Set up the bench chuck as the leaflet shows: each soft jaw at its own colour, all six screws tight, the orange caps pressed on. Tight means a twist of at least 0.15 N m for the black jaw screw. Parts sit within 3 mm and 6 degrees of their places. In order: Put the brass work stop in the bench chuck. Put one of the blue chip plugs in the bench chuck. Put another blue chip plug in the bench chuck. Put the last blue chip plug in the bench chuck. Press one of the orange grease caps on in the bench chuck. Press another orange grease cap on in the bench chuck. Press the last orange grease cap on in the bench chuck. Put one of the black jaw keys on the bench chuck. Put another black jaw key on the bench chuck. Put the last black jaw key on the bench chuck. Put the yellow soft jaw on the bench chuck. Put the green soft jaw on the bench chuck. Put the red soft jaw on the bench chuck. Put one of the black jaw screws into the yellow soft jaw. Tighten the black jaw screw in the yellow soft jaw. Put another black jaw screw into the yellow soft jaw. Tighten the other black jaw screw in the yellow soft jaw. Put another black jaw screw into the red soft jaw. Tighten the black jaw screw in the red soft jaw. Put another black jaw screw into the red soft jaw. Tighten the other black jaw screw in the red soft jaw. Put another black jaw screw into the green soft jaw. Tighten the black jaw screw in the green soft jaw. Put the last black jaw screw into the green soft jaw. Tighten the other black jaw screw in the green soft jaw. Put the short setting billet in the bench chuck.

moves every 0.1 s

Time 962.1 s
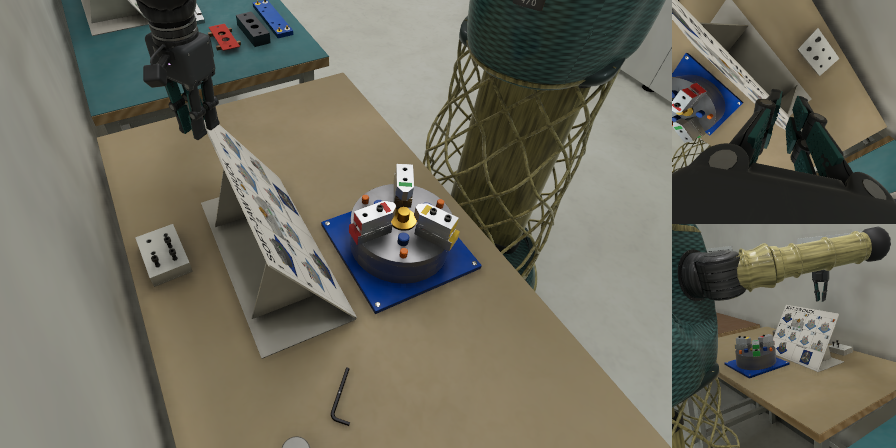C550 R440624414501600500414501552018e441562534

R445488482500478501500e503501480
R453501480500479501500e503505476
R461516481500479502500
R470535485499479502500
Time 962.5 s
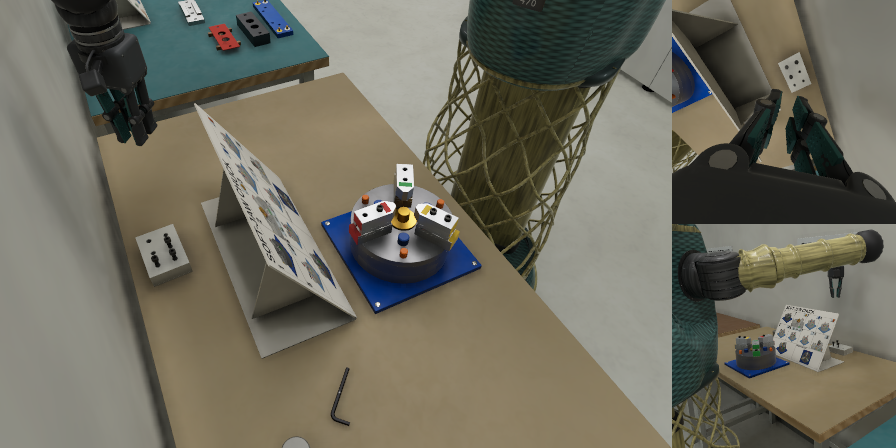C550 R418624407501600500402501521018e442565524

R476550488499479502500
R483559491500479501500
R489564492500479501500
R494566494499478501500e501532490
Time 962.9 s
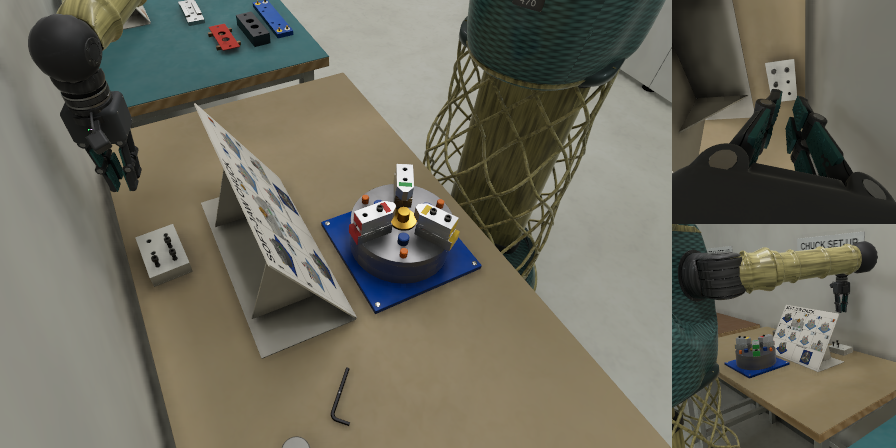C550 R409648403501600501401501489018e443575517

R497564496499479501500e502531491
R499559498499481501500e502529491
R501551498499482501500
R502537498499487501500
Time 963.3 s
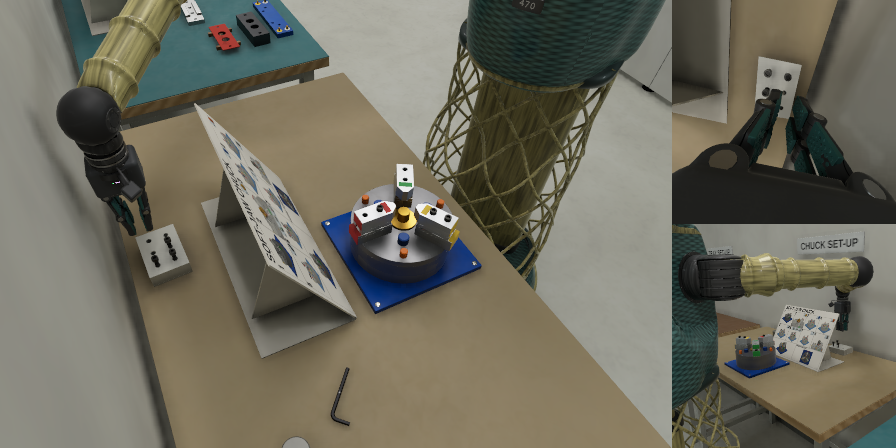C550 R407674402501600500408501460018e444588513

R501521499499492501500
R501510500
hold
hold
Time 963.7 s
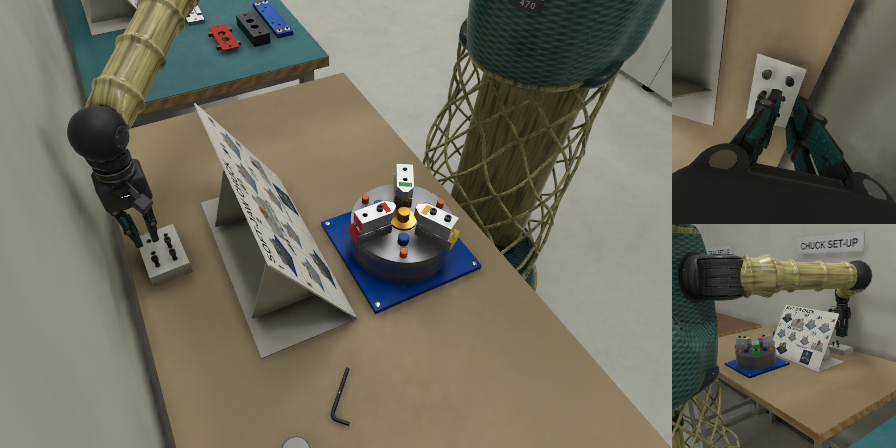C550 R407680402500600499412500453018e444590512

hold
R503500496500500500503
R505502493
R508506488
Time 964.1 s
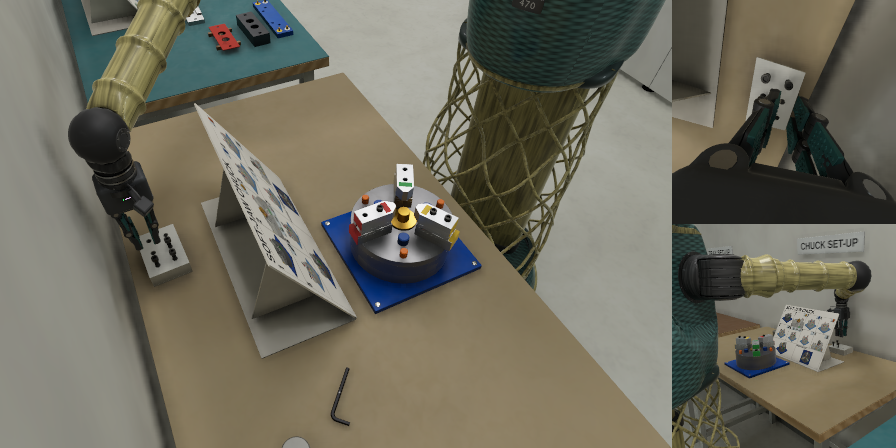C550 R408680400500600499412500453021e445591511

R509510485
R508514487
R505517492501500501500
R502514496
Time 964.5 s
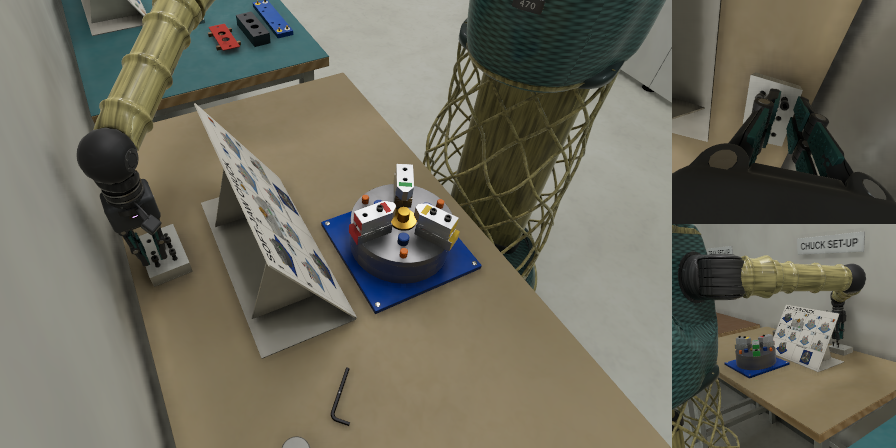C550 R411687395500600500412500453021e447594505

R501510499
hold
R501501500
hold
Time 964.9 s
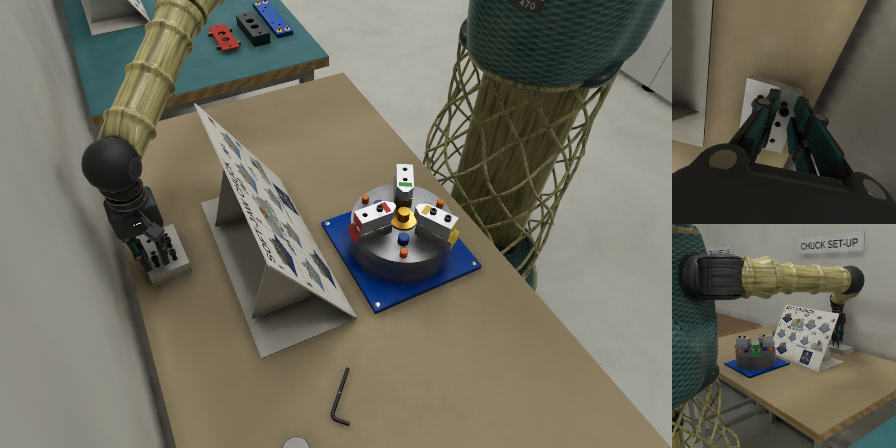C550 R411690395500600500412500453021e447595504

hold
R501499499500500500479
hold
R500499500
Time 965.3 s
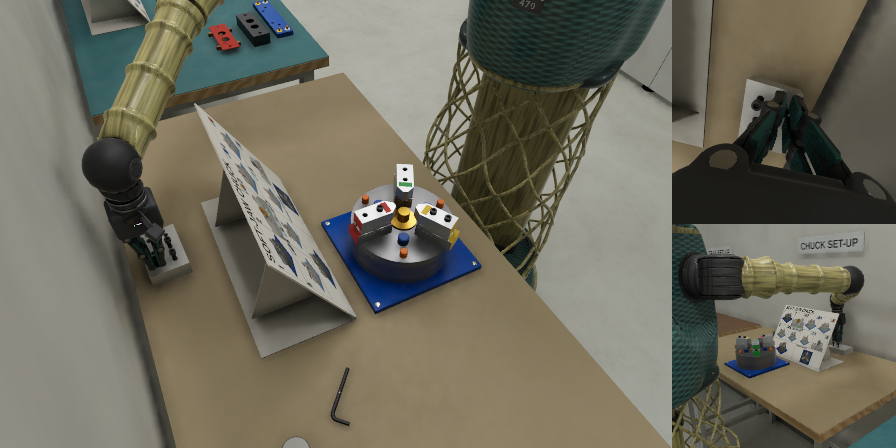C550 R411689395500600500412500453006e448595504

hold
hold
hold
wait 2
R501492500
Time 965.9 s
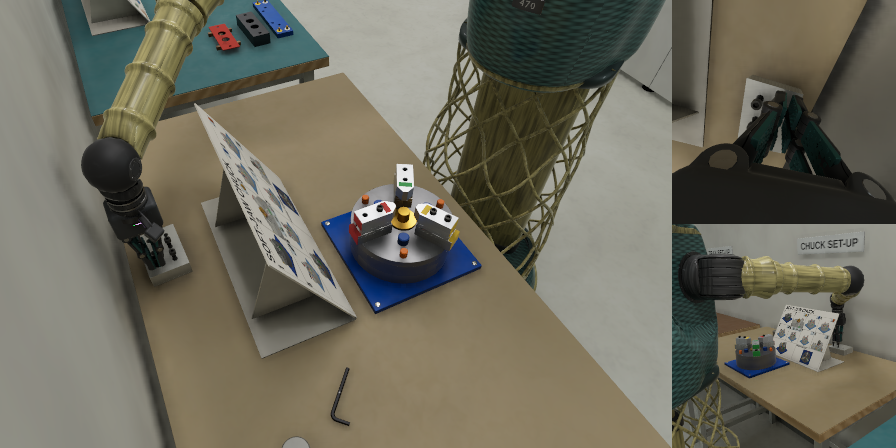C550 R411689395500600500412500453006e448595504

R501482500
R501467500500498500500
R502455500500496500500
R502444500500491500500
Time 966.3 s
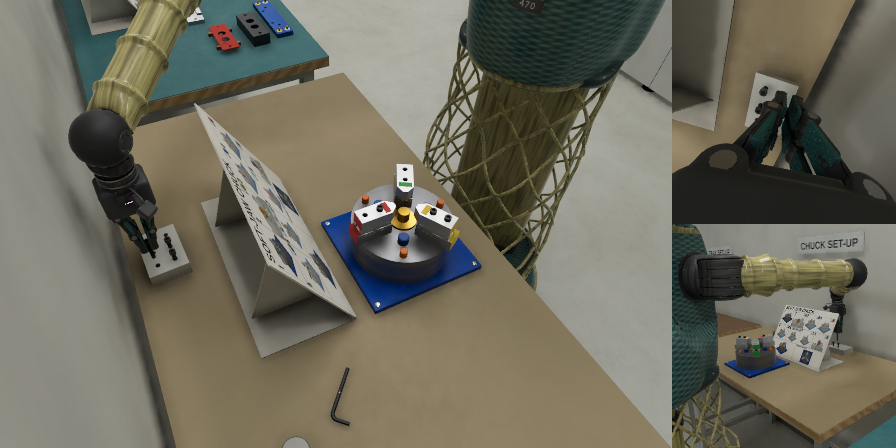C550 R411673395499600500414499449006e446588506

R504438501500484499500
R506435501501477499500e497475508
R508435501501471500500
R512436500500468500500
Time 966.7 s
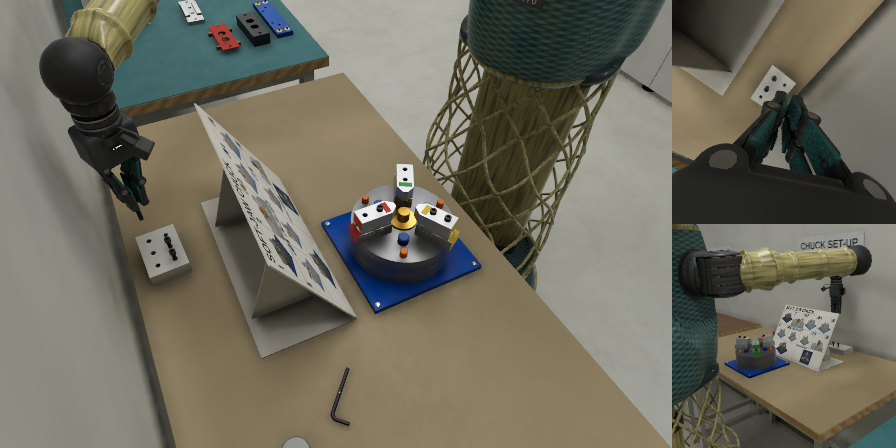C550 R414645395500600499439499421006e444576511

R516438501501467500500
R522439502501467500500
R529444503501467500500
R535453503501467500500e502483507
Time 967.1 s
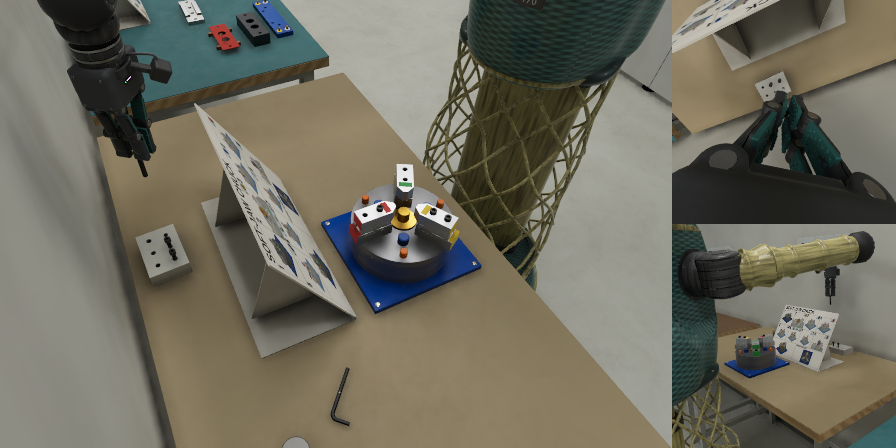C550 R424620396499600499484499401006e444564515

R541463503501467500500
R547479503501467499500
R551490504501467499500
R557505505501467499500
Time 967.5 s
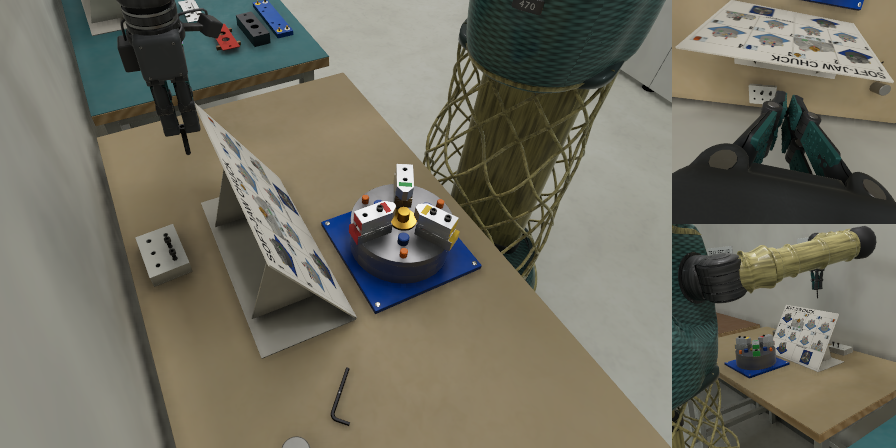C550 R445612398499600500534500406006e445560518

R561513505500467499500
R563518505500467499500e499509497
R563520506501467499500e499512495
R563521505501467499500
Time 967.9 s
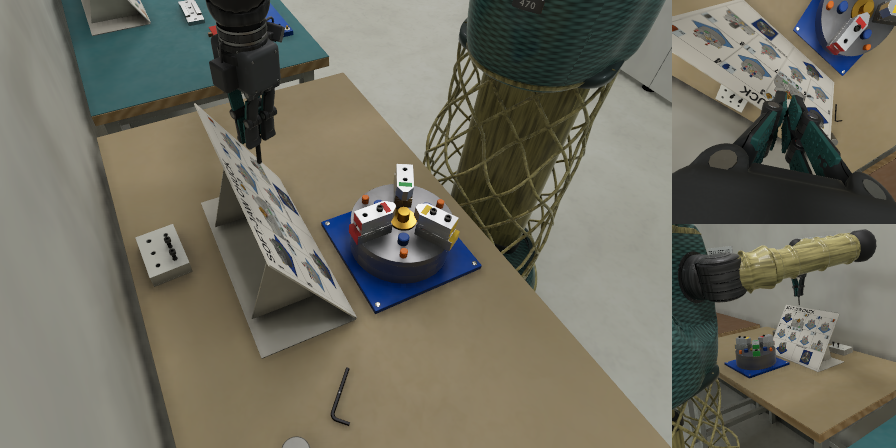C550 R472619400499600500575500434006e444563517

R562521505500467499500
R562524505500467499500
R560528505501467500500
R556535505501467500500e504517480
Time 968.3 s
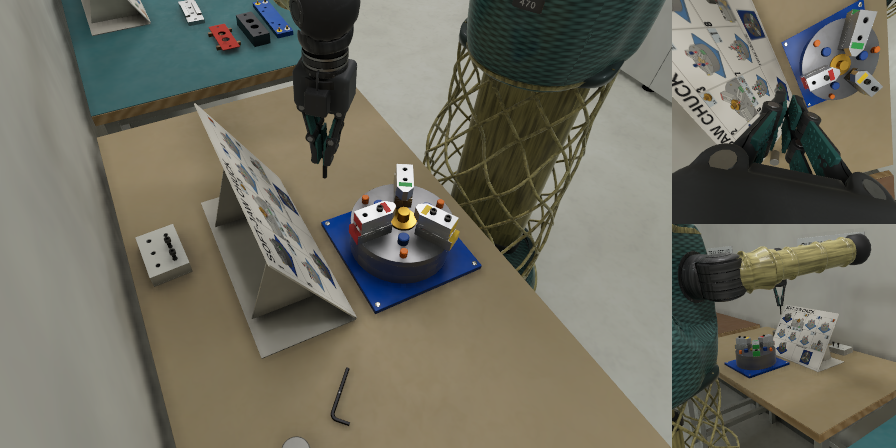C550 R498630402499600500598501478006e445566511

R551540504500468499500e505522479
R538541503500470499500e504521483
R526540503500473499500e504520486
R514532502500480499500e501517494
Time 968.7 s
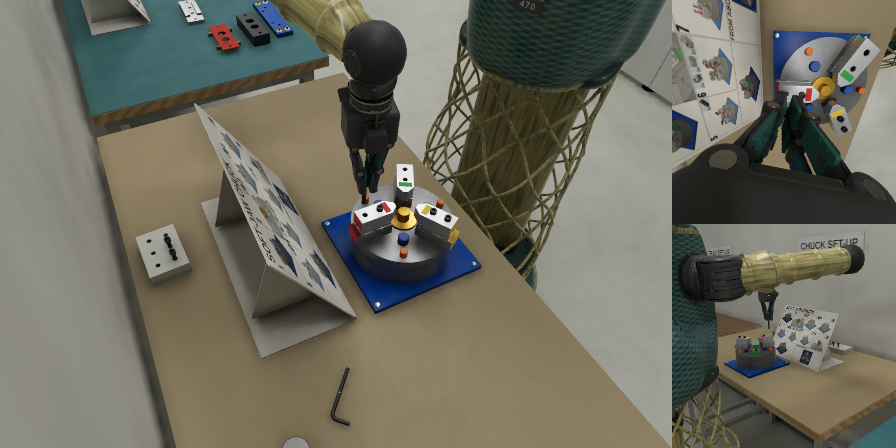C550 R513648403500600500598500521006e447575503

R506521501500488500500
R502510500500495500500
hold
hold
R500500500
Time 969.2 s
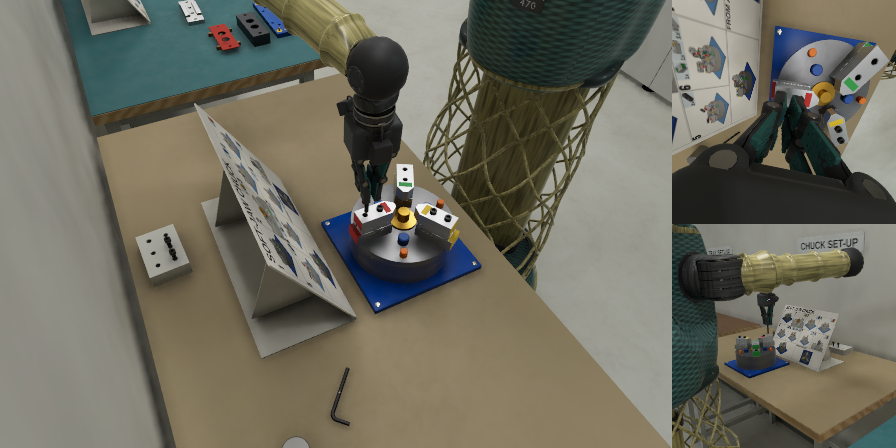C550 R514652403500600500596500528006e447578502

R500502499
R499504499
R500505499499499500500
R500506500
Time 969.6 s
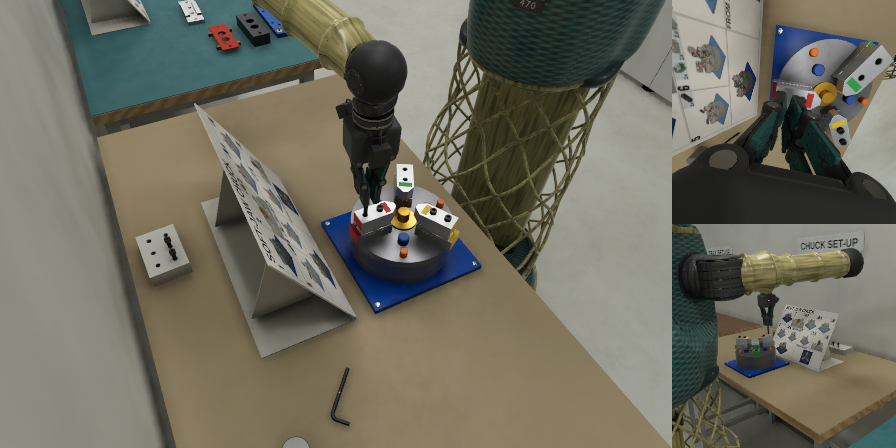C550 R514654403500600500596500529006e447579502

R500506501500500500500
R501505500
R501506499
R501506500
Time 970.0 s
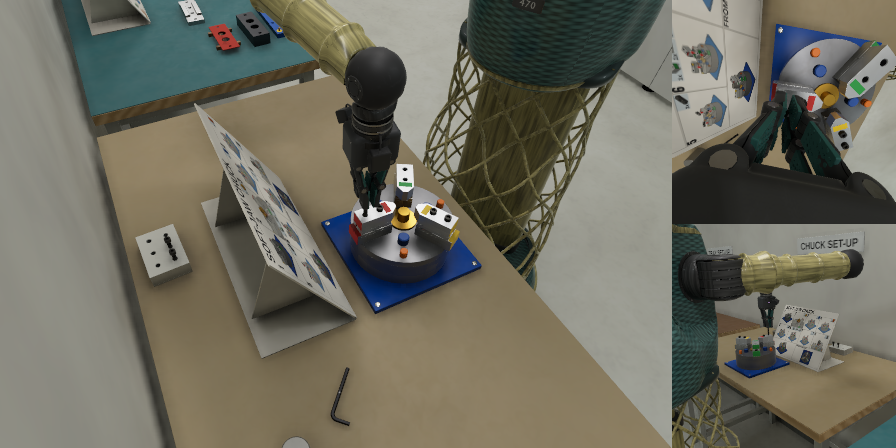C550 R514656403500600500596500529006e448580502

R501505500
R500505500
R500505499
R500505499
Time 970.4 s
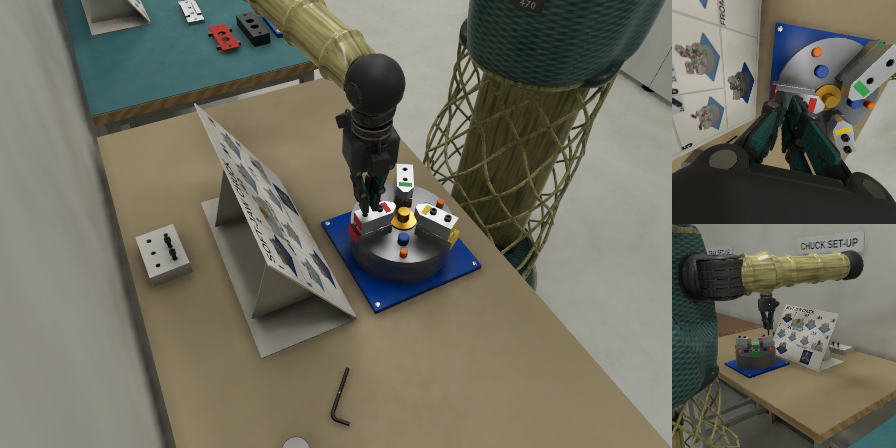C550 R514659403500600500596500529006e448581502

R501505500
R501505500
R500505500
R500505500
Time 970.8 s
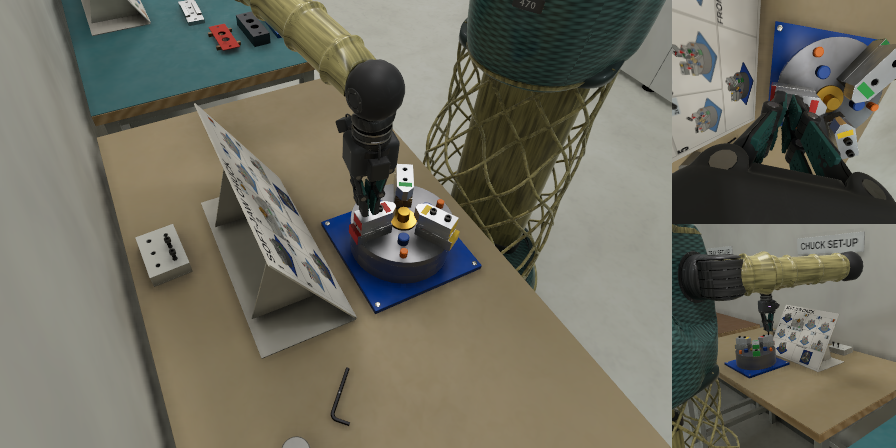C550 R514661403500600500596500529006e448582501

R501506500
R501506500
R500505500e499506499
R500505500
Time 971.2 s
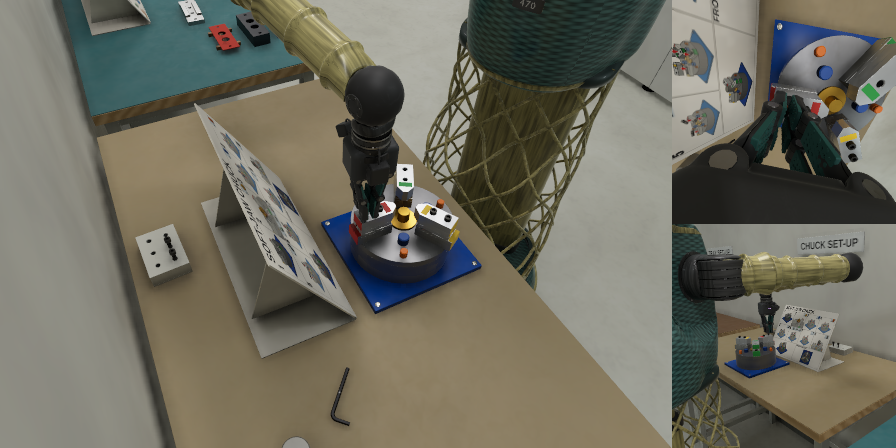C550 R514663403500600500596500529006e448583501

R500505500
hold
hold
R500501499500511500500
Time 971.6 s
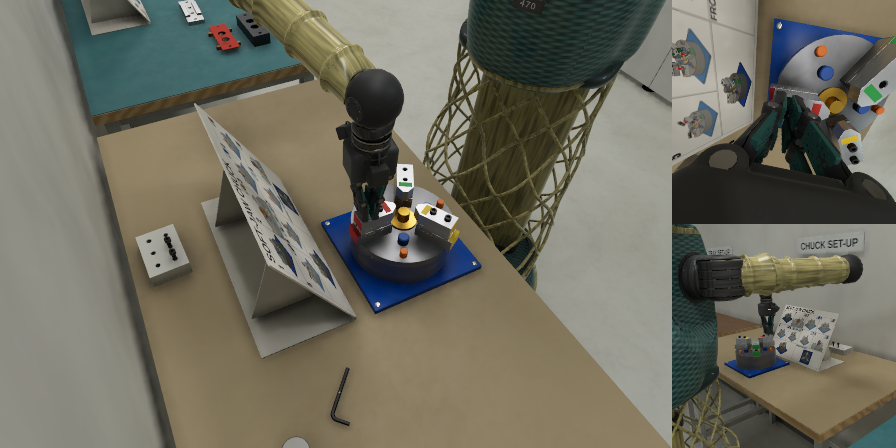C550 R514665403500600500596500529006e448584501

R500501499500522500500
R500501499500526500500e500503500
R500501500500525500500
R500501500500516500500
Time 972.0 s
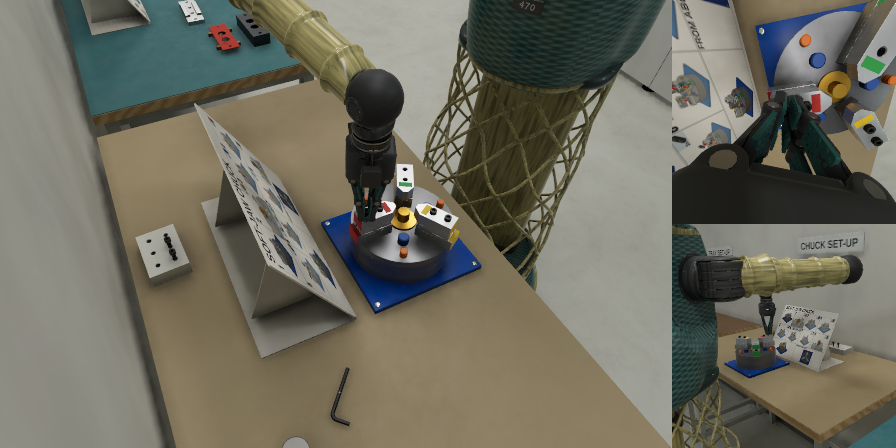C550 R514665403500600500600500494006e448585501

hold
hold
R500501499500500500514
R500501499500500500510
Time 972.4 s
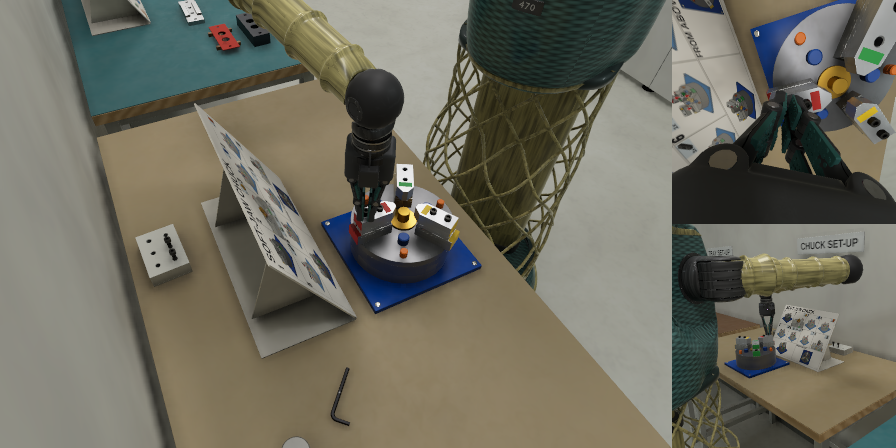C550 R514665403500600500599500489006e448585501

hold
R501500500
R501500500500498500500
R501499496500489500500
